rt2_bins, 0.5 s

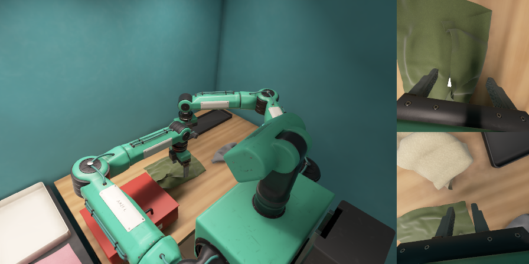R 648 -251 81, 0 0 -100, -26 -96 0, 32. L 513 -97 65, 0 -1 -100, -99 17 -1, 93. Base. Camera -63 374 841, 56 -56 -61, -69 -72 3

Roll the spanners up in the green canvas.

0 128 128 128 128 128 128 181 126 126 102 128 129 120 40 128 128 128
